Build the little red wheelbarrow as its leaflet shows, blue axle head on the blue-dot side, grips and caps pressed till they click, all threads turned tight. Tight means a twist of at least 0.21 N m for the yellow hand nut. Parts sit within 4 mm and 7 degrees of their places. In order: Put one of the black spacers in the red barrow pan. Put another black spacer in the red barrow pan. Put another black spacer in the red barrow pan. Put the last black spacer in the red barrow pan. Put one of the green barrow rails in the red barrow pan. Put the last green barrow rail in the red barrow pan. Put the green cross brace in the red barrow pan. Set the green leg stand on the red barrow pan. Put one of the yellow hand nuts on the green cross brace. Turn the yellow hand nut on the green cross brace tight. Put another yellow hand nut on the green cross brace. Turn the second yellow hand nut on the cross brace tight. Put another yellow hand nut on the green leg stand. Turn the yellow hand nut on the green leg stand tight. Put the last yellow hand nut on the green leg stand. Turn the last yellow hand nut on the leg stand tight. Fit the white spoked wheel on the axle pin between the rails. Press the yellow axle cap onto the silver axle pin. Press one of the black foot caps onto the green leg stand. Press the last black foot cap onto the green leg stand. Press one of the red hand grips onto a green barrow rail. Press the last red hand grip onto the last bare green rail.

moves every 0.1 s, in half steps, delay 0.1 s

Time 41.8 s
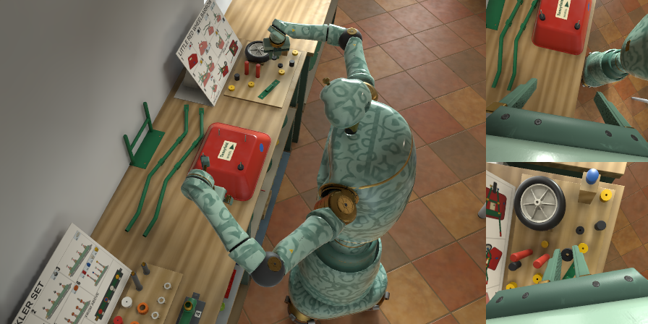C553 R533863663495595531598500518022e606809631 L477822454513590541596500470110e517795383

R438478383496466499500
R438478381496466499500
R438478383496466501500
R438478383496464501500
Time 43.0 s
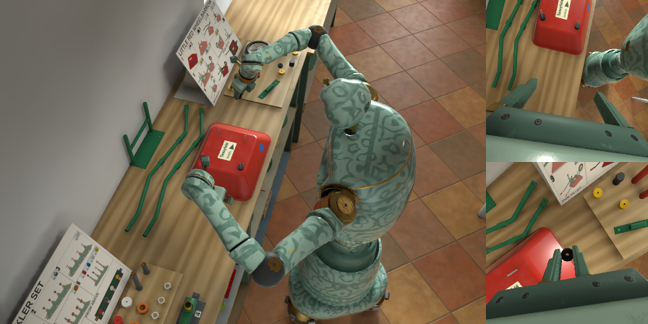C553 R493849589474595518559501581022e565797617 L477822454513591541596500470110e517795383

R439480387501466504500
R439492387502466506500
R444506396502468506500
R465532431501480504500
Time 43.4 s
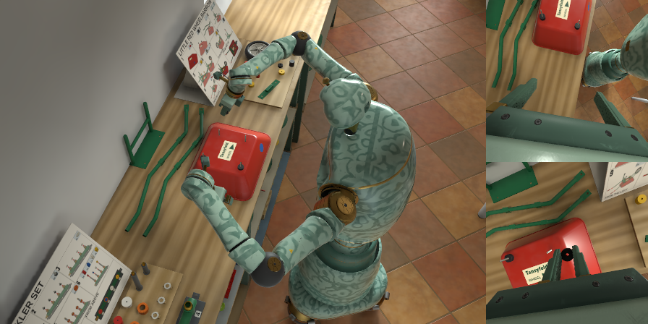C553 R479846564468594512537500593022e549796604 L477822454513591541596500470110e517795383

R485552471499492502500
R497540497499498502500
R501514502
hold
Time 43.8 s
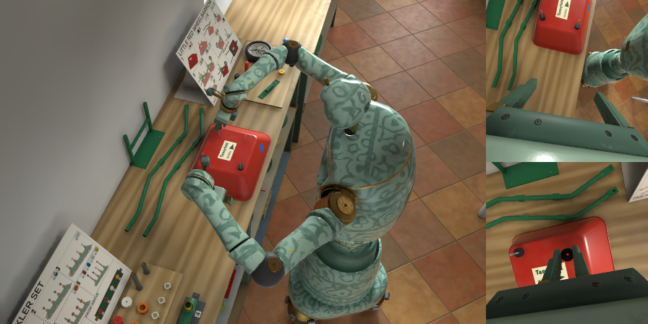C553 R476854558466594510530501595022e547800602 L477822455513590541596500470110e517795383

hold
R501508502
R501516502500498500500
R500518500
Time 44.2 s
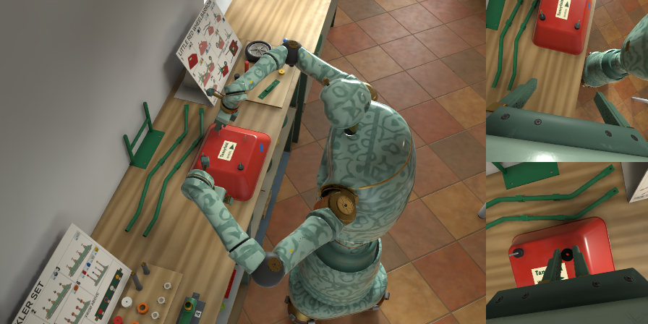C553 R476855558466594510530500595022e547801602 L477822454513590541596500470110e517795383

R502512499501500502500
R502506499
hold
hold
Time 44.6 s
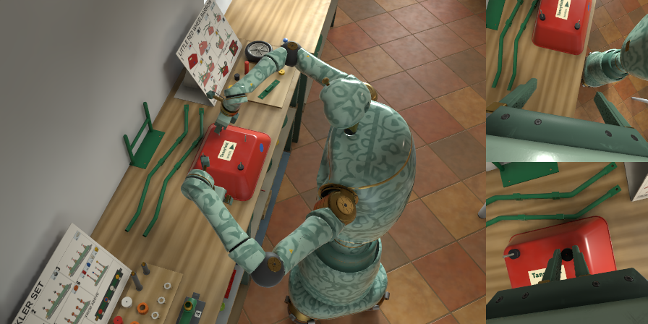C553 R476857558465593510530500595022e547802602 L477822454513590541596500470110e517795383

hold
R500518500
R500534500
R500538500
